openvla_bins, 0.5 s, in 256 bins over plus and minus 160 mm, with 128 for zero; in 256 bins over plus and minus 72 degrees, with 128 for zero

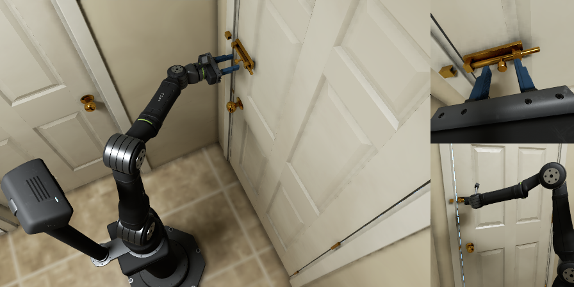R 66 -305 1439, 90 -31 30, 42 82 -39, 44. Camera 2425, -1 -43 -90

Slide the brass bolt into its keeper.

136 125 131 128 128 128 9
